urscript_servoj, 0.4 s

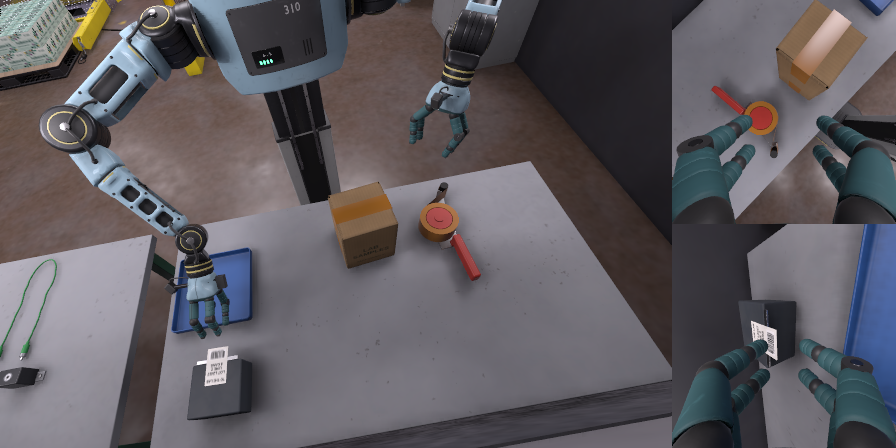R joints 74 58 -120 92 0 -37 -70, 576 -355 100, 76 -11 -65, -64 9 -76, 32, tips 18 -24 131, 19 24 131, -19 24 131, -19 -24 131. L joints 98 95 -101 135 -87 67 -104, 378 269 293, 23 -30 -93, -80 -60 0, 66, tips 19 41 131, 19 -41 131, -19 -41 131, -19 41 131. Torso joints 874. Base. Camera 842 -36 817, -53 5 -85, 27 96 -11
servoj([1.2905, 1.0194, -2.0898, 1.6119, 0.0036, -0.6450, -1.2191]) # right
rq_move(183) # right
set_thumb([0.018, -0.024, 0.131]) # right
set_index([0.019, 0.024, 0.131]) # right
set_middle([-0.019, 0.024, 0.131]) # right
set_ring([-0.019, -0.024, 0.131]) # right
servoj([1.7105, 1.6533, -1.7593, 2.3573, -1.5227, 1.1655, -1.8133]) # left
rq_move(105) # left
set_thumb([0.019, 0.041, 0.131]) # left
set_index([0.019, -0.041, 0.131]) # left
set_middle([-0.019, -0.041, 0.131]) # left
set_ring([-0.019, 0.041, 0.131]) # left
set_torso([0.874])
set_base([0.000, 0.000, 0.0000])

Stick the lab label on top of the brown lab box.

servoj([1.2304, 0.8864, -2.0592, 1.3794, 0.0027, -0.5461, -1.1773]) # right
rq_move(182) # right
rq_move(104) # left
set_thumb([0.019, 0.042, 0.131]) # left
set_base([0.000, 0.000, 0.0001])
